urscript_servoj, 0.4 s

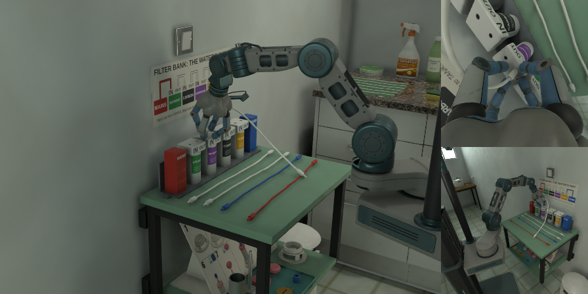R joints -59 30 31 75 26 51 -110, 656 309 164, 41 -9 -91, -37 89 -26, 34, tips 0 -28 158, 26 0 158, 0 25 158, -25 0 158. Torso joints 529. Camera -655 1367 719, 72 -61 -34, -65 -76 1
servoj([-1.0371, 0.5270, 0.5493, 1.3088, 0.4592, 0.8952, -1.9203])
rq_move(201)
set_thumb([0.000, -0.028, 0.158])
set_index([0.026, 0.000, 0.158])
set_middle([0.000, 0.025, 0.158])
set_ring([-0.025, 0.000, 0.158])
set_torso([0.529])

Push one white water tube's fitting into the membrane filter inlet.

servoj([-1.0705, 0.5138, 0.4818, 1.3398, 0.5069, 0.9410, -1.9364])
rq_move(205)
set_thumb([0.000, -0.026, 0.158])
set_index([0.025, 0.000, 0.158])
set_ring([-0.026, 0.000, 0.158])
